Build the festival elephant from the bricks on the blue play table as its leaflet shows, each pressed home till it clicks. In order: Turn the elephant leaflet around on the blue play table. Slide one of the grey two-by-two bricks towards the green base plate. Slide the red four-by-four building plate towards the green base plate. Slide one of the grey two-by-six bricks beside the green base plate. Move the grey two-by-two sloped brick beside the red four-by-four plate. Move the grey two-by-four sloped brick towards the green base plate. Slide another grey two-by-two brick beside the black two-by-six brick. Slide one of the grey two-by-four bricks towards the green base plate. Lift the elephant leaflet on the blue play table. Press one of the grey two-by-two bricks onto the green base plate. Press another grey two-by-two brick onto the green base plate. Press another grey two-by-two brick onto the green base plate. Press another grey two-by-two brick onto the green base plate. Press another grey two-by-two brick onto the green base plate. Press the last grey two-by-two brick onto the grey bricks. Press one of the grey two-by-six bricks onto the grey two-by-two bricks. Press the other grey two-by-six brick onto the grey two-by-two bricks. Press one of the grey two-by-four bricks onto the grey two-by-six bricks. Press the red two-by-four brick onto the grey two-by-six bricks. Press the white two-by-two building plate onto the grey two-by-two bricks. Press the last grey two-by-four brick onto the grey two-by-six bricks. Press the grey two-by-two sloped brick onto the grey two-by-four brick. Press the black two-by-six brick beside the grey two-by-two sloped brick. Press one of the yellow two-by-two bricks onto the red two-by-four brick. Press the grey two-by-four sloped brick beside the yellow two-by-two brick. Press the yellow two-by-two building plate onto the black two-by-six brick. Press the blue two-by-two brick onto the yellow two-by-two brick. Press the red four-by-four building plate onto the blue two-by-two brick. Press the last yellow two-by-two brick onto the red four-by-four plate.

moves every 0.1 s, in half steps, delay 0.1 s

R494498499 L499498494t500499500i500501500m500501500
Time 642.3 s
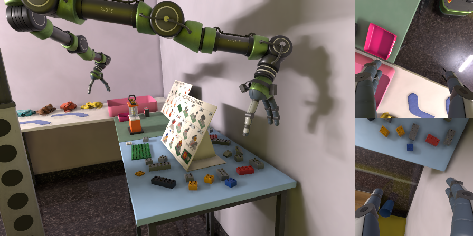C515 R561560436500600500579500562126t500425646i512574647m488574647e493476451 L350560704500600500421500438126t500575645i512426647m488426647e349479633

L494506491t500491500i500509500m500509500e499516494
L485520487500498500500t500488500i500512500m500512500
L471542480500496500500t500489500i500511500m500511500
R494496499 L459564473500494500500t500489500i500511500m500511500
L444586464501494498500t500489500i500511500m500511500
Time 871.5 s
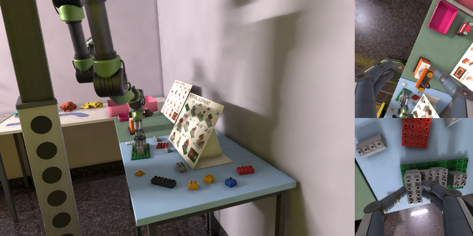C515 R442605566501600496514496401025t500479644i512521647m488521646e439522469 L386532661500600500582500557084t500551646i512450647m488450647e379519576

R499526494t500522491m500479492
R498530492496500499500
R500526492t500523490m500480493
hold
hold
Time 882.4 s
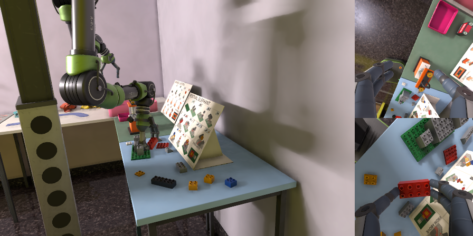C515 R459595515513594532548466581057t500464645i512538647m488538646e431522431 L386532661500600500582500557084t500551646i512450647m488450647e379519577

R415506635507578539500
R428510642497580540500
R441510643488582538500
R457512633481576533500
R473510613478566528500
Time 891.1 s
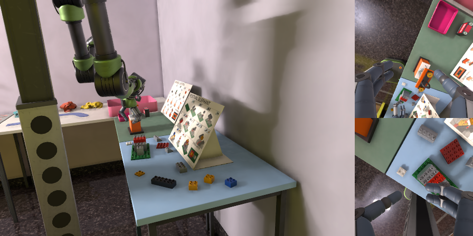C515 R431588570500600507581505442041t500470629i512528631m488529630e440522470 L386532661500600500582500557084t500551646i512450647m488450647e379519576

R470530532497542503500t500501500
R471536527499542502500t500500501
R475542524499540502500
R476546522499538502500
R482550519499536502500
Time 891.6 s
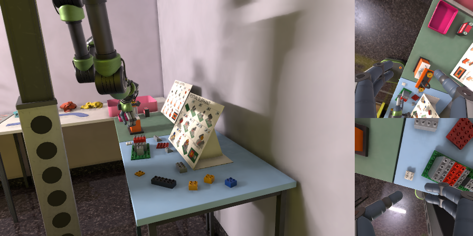C515 R424596577499600505557504418040t500471629i512527631m488528631e437520476 L386532661500600500582500557084t500551646i512450647m488450647e379519576

R483552514499536502500
R488554509498534500500
R489554507500530500500
R495548503500524500500
R496542501500520500500
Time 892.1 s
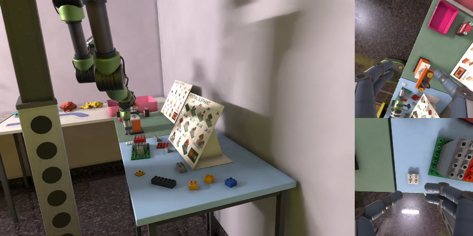C515 R422607580499600503537503407040t500471630i512527631m488528631e436519482 L386532661500600500582500557084t500551646i512450647m488450647e379519576

R498530499500514500500
R500522498500510500500
R500510498500506500500
hold
R499500496
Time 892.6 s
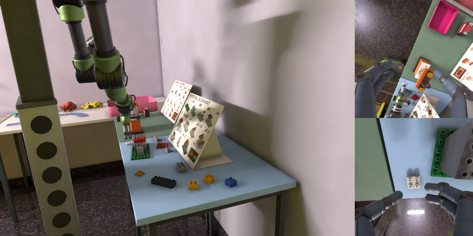C515 R421613581499600503528503404040t500471630i512527631m488528631e435517486 L386532661500600500582500557084t500551646i512450647m488450647e379519576

hold
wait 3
R500522502t500505500i500495500m500495500
R501542504
R501552504t500505500i500495500m500495500
R500540500t500505500i500495500m500495500
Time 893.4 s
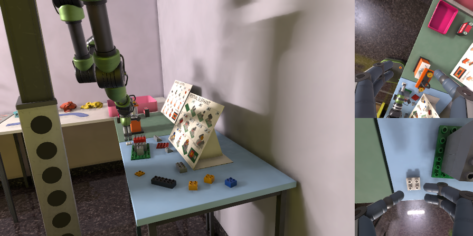C515 R422616581499600503529503404033t500474629i512524631m488525631e434516489 L386532661500600500582500557084t500551646i512450647m488450647e379519576

R501524498t500505500i500495500m500495500
Rt500505500i500495500m500495500
Rt500505500i500495500m500495500
R499500496t500505500i500496501m500496501
Rt500500499i500501501m500496501
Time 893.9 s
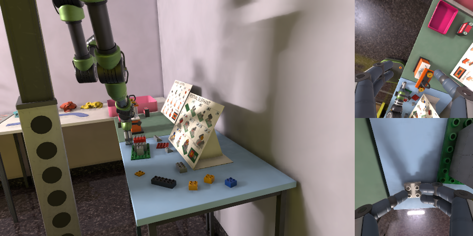C515 R422622581499600503528503404019t500481630i512517630m488517630e434513495 L386532661500600500582500557084t500551646i512450647m488450647e379519576

Rt500500499i500501500m500498500
Rt500504498i500498499
Rt500507497i500496499m500497499
Rt500509496i500495498m500495498
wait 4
R499492496
R499480496
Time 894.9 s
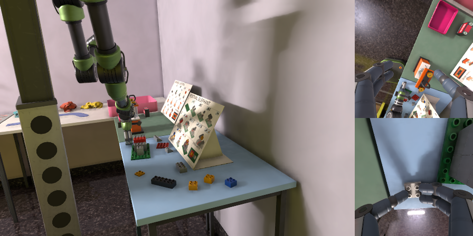C515 R422622581499600503528503404018t500482630i512517630m488517630e434513495 L386532661500600500582500557084t500551646i512450647m488450647e379519576

R499460496
R499448496500498500500
R496452491502486500500
R490466484506468499500
R486476475510446498500
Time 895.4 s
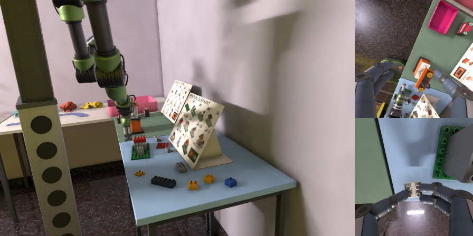C515 R421614581499600503532503405018t500482629i512517630m488517631e435517486 L386532661500600500582500557084t500551646i512450647m488450647e379519576

R483476471513428495500
R484474467515414492500
R487472462516404490500
R492472457516398488500
R498474455517394484500
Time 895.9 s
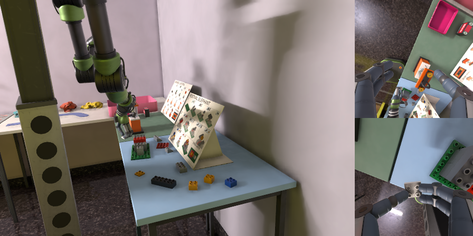C515 R419608574500599513579508439018t500482629i512517630m488517631e437520476 L386532661500600500582500557084t500551646i512450647m488450647e379519576

R504476454516392482500
R510478455515392478500
R516480455513394476500
R520480454510394473500m500494496
R524484453510394471500
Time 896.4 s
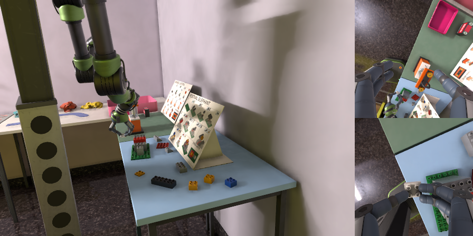C515 R420604565500597525599496514018t500482629i512517630m488517631e438522472 L386532661500600500582500557084t500551646i512450647m488450647e379519576

R528486452507394470500
R532488451507396470500
R534488453505396468500
R537490454504396466500
R537492454502396467500
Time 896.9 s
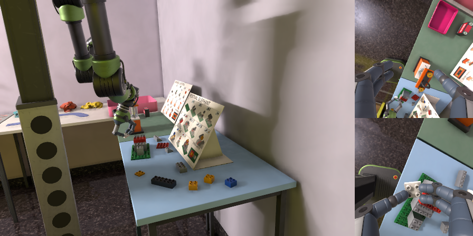C515 R426601556499595530563477574018t500482629i512517630m488517630e438522469 L386532661500600500582500557084t500551646i512450647m488450647e379519576

R537494456500396467500
R537496458500396467500
R537498458500396467500
R538498460500396467500
R536502459499396467500
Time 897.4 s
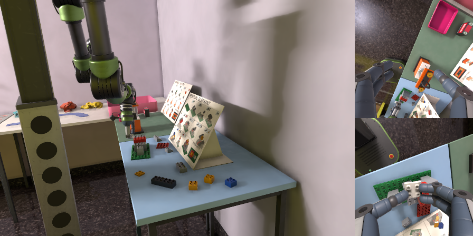C515 R435600547498595531479469593018t500482629i512517630m488517630e438524460 L386532661500600500582500557084t500551646i512450647m488450647e379519576

R536502461495396468500
R533504464489396470500
R530506468485396471500
R526508471477396472500
R523508474474400475500t500507497m500493497
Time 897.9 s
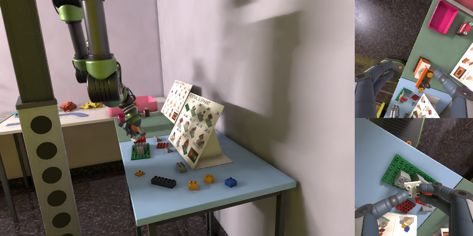C515 R442601539497597523415486550018t500482629i512517630m488517630e438524451 L386532661500600500582500557084t500551646i512450647m488450647e379519577

R519508477473410480500
R514508480474422486500
R509506486479440490500
R506504488485456495500
R503502493491476498500
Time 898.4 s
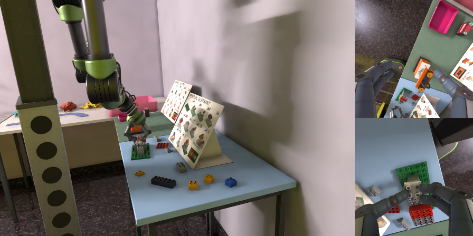C515 R446602535501600504400501497018t500482630i512517630m488517630e438524450 L386532661500600500582500557084t500551646i512450647m488450647e379519577

hold
hold
R499500496500500500500
hold
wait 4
R496512499498502499500
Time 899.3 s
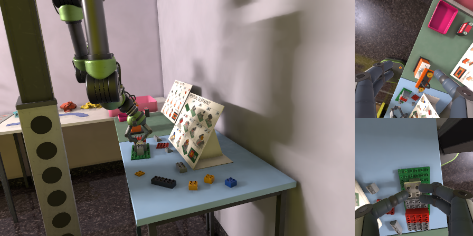C515 R446603534502600500401502486018t500482630i512517630m488517630e438524449 L386532661500600500582500557084t500551646i512450647m488450647e379519577

R494526501495504495500
R496534501
R498530500496502499500
R500522498498500500500
R500514498
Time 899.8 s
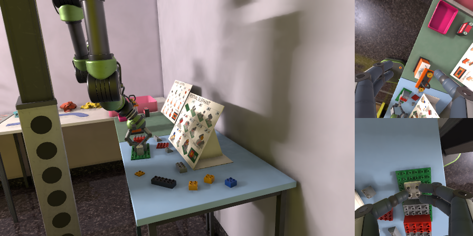C515 R446608535503600497401503488018t500482630i512517630m488517630e438524453 L386532662500600500582500557084t500551646i512450647m488450647e379519577

R499508496
hold
hold
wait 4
R499504496
R499510496
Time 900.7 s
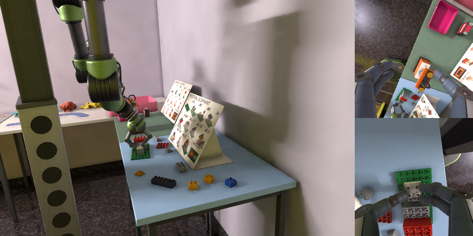C515 R446610535503600497401503488018t500482630i512517630m488516630e438524454 L386532661500600500582500557084t500551646i512450647m488450647e379519577

R499512496
R499512496
hold
hold
hold
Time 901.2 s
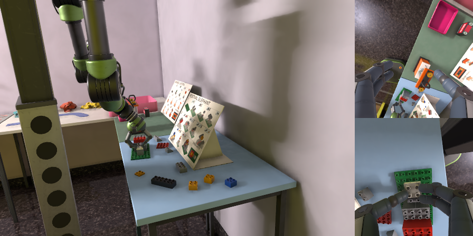C515 R445611535504600497401503487018t500481630i512516629m488516630e438524454 L386532661500600500582500557084t500551646i512450647m488450647e379519576

R499504496t500504498i500498500m500497499
R500498498t500500501i500499500m500499500
Rt500498500i500502500m500502500
Rt500497500i500503500m500503500
Rt500495500i500505500m500505500
Rt500493500i500507501m500508501
Ri500506501
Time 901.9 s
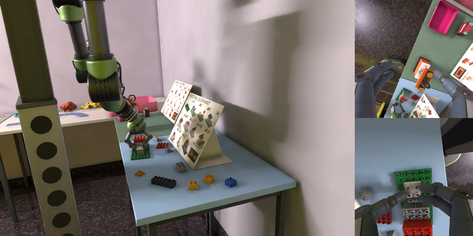C515 R445610535503600497401503487025t500477630i512520630m488519630e438524454 L386532661500600500582500557084t500551646i512450647m488450647e379519577

R500498498i500505501
R500490498
R500478498
R499460496m500501500
R499448496
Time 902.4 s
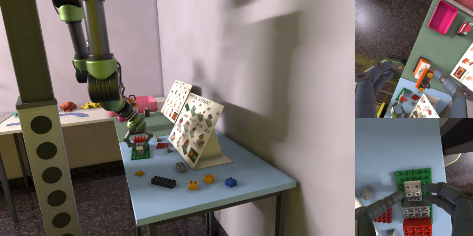C515 R445608535503600497401503487035t500473630i512525631m488525631e438524453 L386532661500600500582500557084t500551646i512450647m488450647e379519577

R499446496
R500454498
R500470498
hold
hold
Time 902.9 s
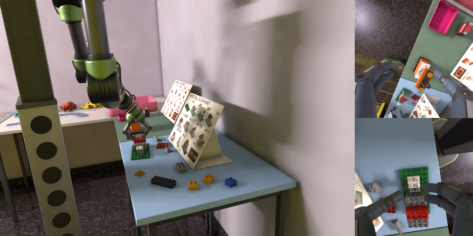C515 R445599535503600497401503487036t500473630i512526631m488526631e438524451 L386532661500600500582500557084t500551646i512450647m488450647e379519577

hold
hold
Rt500494506i500506506m500506506
Rt500479514i500521514m500520514
Rt500463516i500537516m500537516
Rt500463509i500540509m500540509
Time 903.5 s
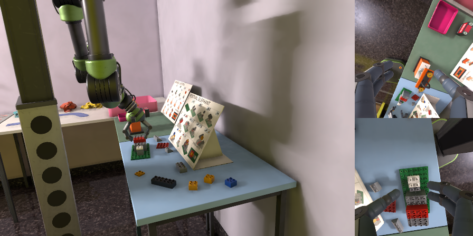C515 R445599535503600497401503487062t500459640i512539641m488539641e438524451 L386532661500600500582500557084t500551646i512450647m488450647e379519577

Rt500476503
Rt500488499i500513499m500513499
Rt500494499
hold
Rt500503499i500495500m500495500
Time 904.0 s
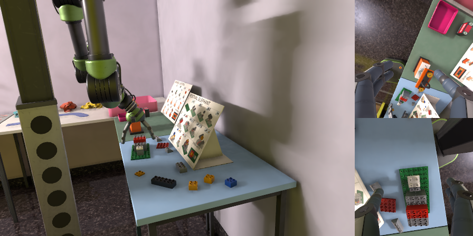C515 R445599535503600497401503487126t500426646i512574647m488574647e438524451 L386532661500600500582500557084t500551646i512450647m488450647e379519577

R503496495501500498500t500512500i500488500m500488500
R508494490503498497500i500488500m500488500
R517492484507496494500t500511500i500489500m500489500
R524490478506496492500t500511500i500489500m500489500
R531490474508496492500t500511500i500489500m500489500
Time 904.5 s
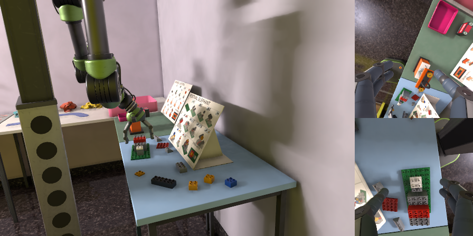C515 R448598533506600500401506486099t500441646i512558647m488558647e439524447 L386532661500600500582500557084t500551646i512450647m488450647e379519577

R538490469508496490500t500511500i500489500m500489500
R543492465508494492500t500511500i500489500m500489500
R543494465508494492500t500511500i500489500m500489500
R543498465506494492500t500511500i500489500m500489500
R543500465506496490500t500511500i500488500m500488500
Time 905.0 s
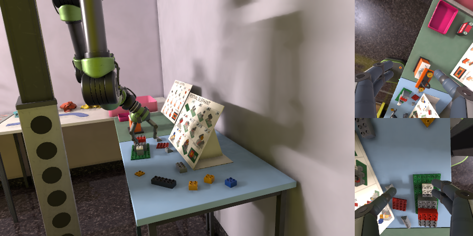C515 R456596527511599505402512483069t500456646i512543647m488542647e439523439 L386532661500600500582500557084t500551646i512450647m488450647e379519577

R545500465506496490500t500512500i500488500m500488500
R545502463506496492500t500512500i500488500m500488500
R545502463506496492500t500513500i500487500m500487500
R543504463506496492500t500513500i500487500m500487500
R543504465506496492500t500504499i500498499m500498499
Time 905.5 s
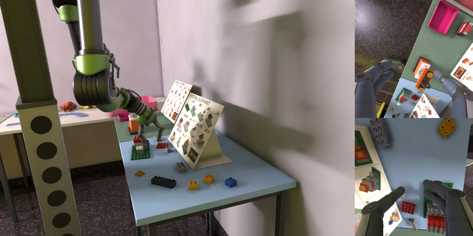C515 R466597520517598510404518481033t500475646i512525647m488525647e438522429 L386532661500600500582500557084t500551646i512450647m488450647e379519577

R543506463506496492500t500506498i500495498m500495498
R543506465t500504500i500496500m500496500
R541506466504498493500t500503500i500497500m500497500
R540506468504498493500t500505498i500496499m500496499
R540506468506496492500t500501500i500497500m500497500
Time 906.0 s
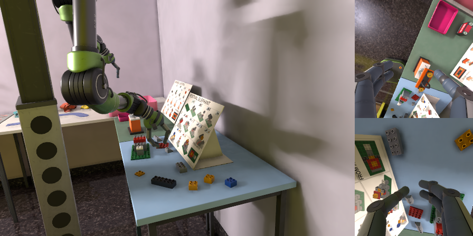C515 R475598513521597514405523479019t500482645i512518646m488518646e434520422 L386532661500600500582500557084t500551646i512450647m488450647e379519577

R540508468506496492500t500502500i500499500m500498500
R538508469504496493500t500505499i500497499m500497499
R536508469504498493500t500500501i500499501m500500501
R534508471504498493500t500501500i500498500m500498500
R534510471504498493500t500497501i500500501m500501501
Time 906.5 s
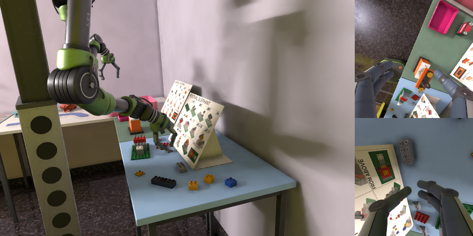C515 R484600507525595518407529478012t500486645i512515646m488515646e428518419 L386532661500600500582500557084t500551646i512450647m488450647e379519577

R532510472505496495500
R533510474505496495500
R531510474504496493500
R531510476504498493500
R529512475504498493500
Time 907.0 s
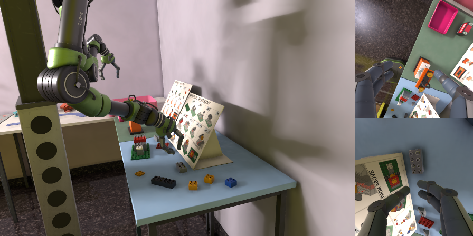C515 R492602502529593522409534476014t500484645i512515647m488516647e419517420 L386532661500600500582500557084t500551646i512450647m488450647e379519577

R529512477504498493500
R528512477504496493500
R522512480504496493500
R517510486
R512508489503498495500
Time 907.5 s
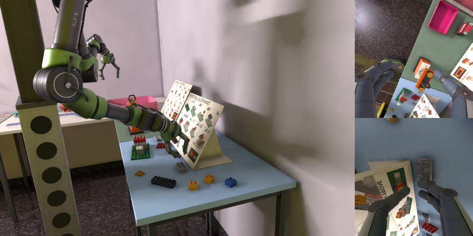C515 R497605498533591526411539475014t500484645i512515647m488516647e414517423 L386532661500600500582500557084t500551646i512450647m488450647e379519577

R508504492
hold
hold
hold
R500500498
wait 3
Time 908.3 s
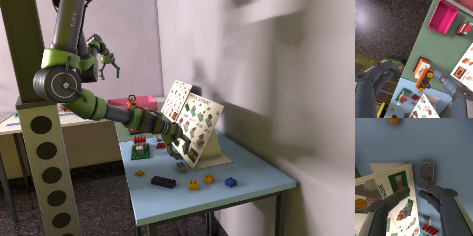C515 R498606497534590526412541475014t500484645i512515647m488516647e413517424 L386532661500600500582500557084t500551646i512450647m488450647e379519577

R498516499
R496530499
R496538499
R498532499
R500522498
R498512499
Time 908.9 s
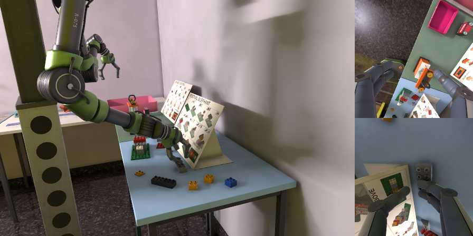C515 R498611497534590527412541475014t500484645i512515647m488516647e416518426 L386532661500600500582500557084t500551646i512450647m488450647e379519577

R491504504i500501500
R480502513i500503501
R463500527
R451500536i500504501
R452500534i500505502
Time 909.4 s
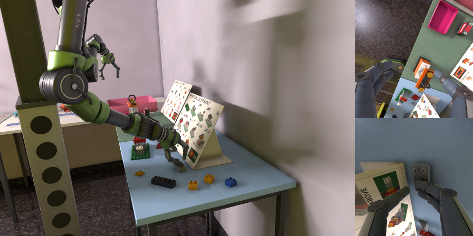C515 R494612500534590526412541475013t500484645i512513646m488516647e421518423 L386532661500600500582500557084t500551646i512450647m488450647e379519577

R463500525
R478500513i500505502
R491498504
R498486500i500505502
R500474498i500505502
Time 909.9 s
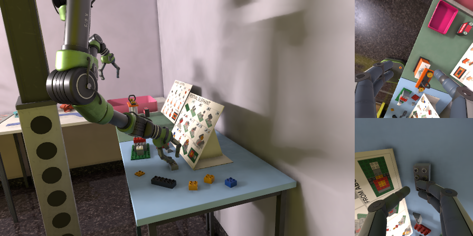C515 R488612504534590526412541475014t500484645i512514646m488516647e426518421 L386532661500600500582500557084t500551646i512450647m488450647e379519577

R500476498i500503501
R500486498i500498499
hold
hold
hold
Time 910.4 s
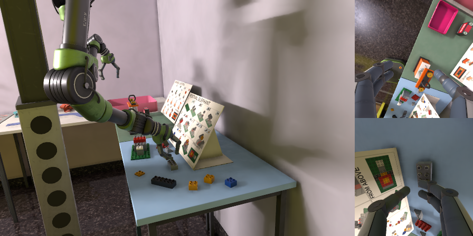C515 R488609504534590526412541475015t500484645i512517647m488516647e425518419 L386532661500600500582500557084t500551646i512450647m488450647e379519577

R499498496499502504500t500491500i500508500m500509500
R499498496494502508500t500483500i500516500m500517500
R499496494489500515500t500483500i500516500m500517500
R499494494484500520500
R498494492480500527500
R498494490475500533500
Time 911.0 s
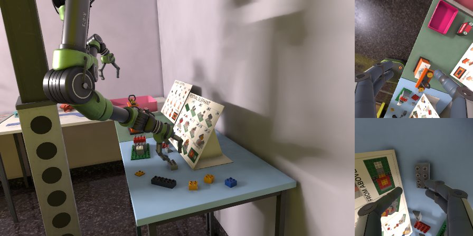C515 R488608504526595520409531473050t500466645i512532647m488533647e423518421 L386532661500600500582500557084t500551646i512450647m488450647e379519577

R497496488473500535500
R495498489475498535500
R496500491480498529500
R497502495483498523500
R497502497489500515500
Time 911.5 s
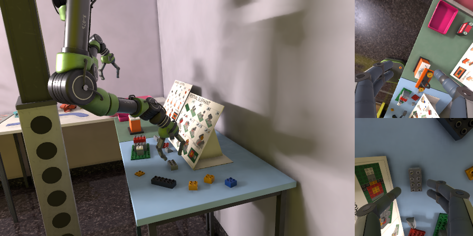C515 R487608502504600504405505470051t500465645i512533647m488534647e423520428 L386532661500600500582500557084t500551646i512450647m488450647e379519577

hold
R499500496
hold
hold
R500498498
hold
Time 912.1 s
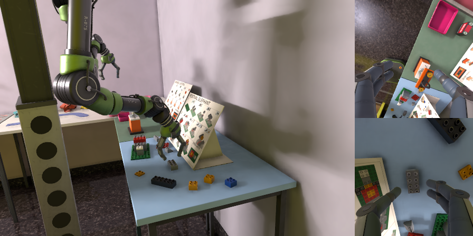C515 R486608501498600499405498470051t500465645i512533647m488534647e424521431 L386532661500600500582500557084t500551646i512450647m488450647e379519577

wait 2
R501522498t500505500i500495500m500495500
R501544498
R501552498t500505500i500494500m500495500
R501542498t500505500i500494500m500495500
R499524496t500505500i500494500m500495500
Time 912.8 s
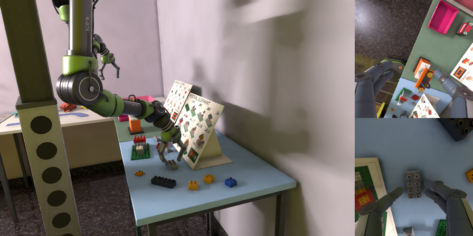C515 R486615501498600499405497470042t500470645i512528647m488529647e425521433 L386532661500600500582500557084t500551646i512450647m488450647e379519577

Rt500505500i500494500m500495500
R499502496t500505500i500494500m500495500
R500500498t500505500i500494500m500495500
Rt500499500i500499500m500495500
Rt500499500m500498500
